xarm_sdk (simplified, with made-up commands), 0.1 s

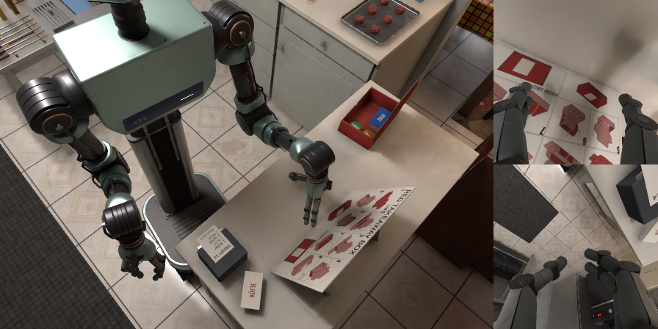R 398 -253 1031, 29 -12 -95, 49 87 4, 25, tips 0 -22 146, 12 21 147, -12 21 147. L 489 279 1004, 17 10 -98, -52 85 0, 126, tips 0 75 145, 12 -74 147, -12 -74 147. Base. Camera 724 -167 2024, -40 29 -87, 57 82 1
right.set_servo_cartesian([397.6, -253.1, 1031.5, 177.6, 18.3, 149.8])
right.set_gripper_position(171)
right.move_thumb(0.0, -21.6, 145.5)
right.move_index(11.5, 20.8, 146.6)
right.move_middle(-11.5, 20.7, 146.6)
left.set_servo_cartesian([488.7, 279.3, 1004.1, -179.8, 11.7, -148.5])
left.set_gripper_position(850)
left.move_thumb(0.0, 74.8, 145.2)
left.move_index(11.5, -73.9, 147.0)
left.move_middle(-11.5, -73.9, 146.8)
base.move(0.0, 0.0, 0.0)

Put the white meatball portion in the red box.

right.set_servo_cartesian([397.4, -254.2, 1031.2, 177.6, 18.3, 149.8])
right.set_gripper_position(170)
right.move_thumb(0.0, -21.9, 145.6)
right.move_index(11.5, 20.5, 147.0)
right.move_middle(-11.5, 20.5, 147.0)
left.set_servo_cartesian([488.5, 278.3, 1004.6, -179.7, 11.8, -148.5])
left.move_thumb(0.0, 74.3, 146.0)
left.move_index(11.5, -73.8, 147.0)
left.move_middle(-11.5, -73.8, 146.8)
base.move(-18.2, -43.0, -6.1)
